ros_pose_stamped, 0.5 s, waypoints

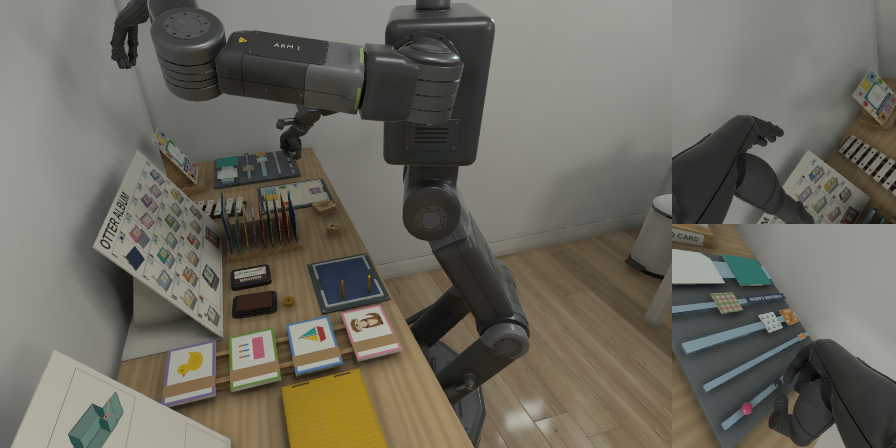R 424 -480 839, -1 1 -100, 77 -63 -1, 7, tips 18 30 106, 18 61 107, 6 43 73, -10 40 65, -21 39 59. L 562 -7 1268, 1 -5 -100, -100 6 -1, 96, tips 15 12 123, 21 -106 124, 4 -106 125, -13 -107 122, -28 -104 102. Base. Camera 41 830 1419, 15 -83 -54, -99 -15 -5
right_pose: {position: {x: 0.4239, y: -0.4796, z: 0.8388}, orientation: {x: -0.904, y: -0.428, z: 0.003, w: 0.005}}
right_gripper: {position: 0.0072}
right_thumb: {thumb_x: 0.0176, thumb_y: 0.0301, thumb_z: 0.1057}
right_index: {index_x: 0.0182, index_y: 0.0612, index_z: 0.1073}
right_middle: {middle_x: 0.0062, middle_y: 0.0434, middle_z: 0.0730}
right_ring: {ring_x: -0.0103, ring_y: 0.0403, ring_z: 0.0653}
right_little: {little_x: -0.0213, little_y: 0.0389, little_z: 0.0589}
left_pose: {position: {x: 0.5624, y: -0.0069, z: 1.2676}, orientation: {x: 0.686, y: -0.727, z: 0.023, w: 0.015}}
left_gripper: {position: 0.0960}
left_thumb: {thumb_x: 0.0151, thumb_y: 0.0120, thumb_z: 0.1231}
left_index: {index_x: 0.0211, index_y: -0.1057, index_z: 0.1242}
left_middle: {middle_x: 0.0040, middle_y: -0.1063, middle_z: 0.1253}
left_ring: {ring_x: -0.0125, ring_y: -0.1069, ring_z: 0.1216}
left_little: {little_x: -0.0281, little_y: -0.1044, little_z: 0.1022}
base: {forward: 0.0000, left: 0.0000, turn_left: 0.000}

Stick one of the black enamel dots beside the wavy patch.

right_pose: {position: {x: 0.4333, y: -0.4937, z: 0.8382}, orientation: {x: -0.899, y: -0.439, z: -0.002, w: 0.002}}
right_gripper: {position: 0.0076}
right_thumb: {thumb_x: 0.0176, thumb_y: 0.0308, thumb_z: 0.1058}
right_index: {index_x: 0.0174, index_y: 0.0635, index_z: 0.1076}
right_middle: {middle_x: 0.0062, middle_y: 0.0434, middle_z: 0.0744}
right_ring: {ring_x: -0.0097, ring_y: 0.0404, ring_z: 0.0664}
right_little: {little_x: -0.0211, little_y: 0.0389, little_z: 0.0595}
left_pose: {position: {x: 0.5622, y: -0.0064, z: 1.2677}, orientation: {x: 0.686, y: -0.727, z: 0.023, w: 0.015}}
base: {forward: -0.0001, left: -0.0001, turn_left: 0.000}
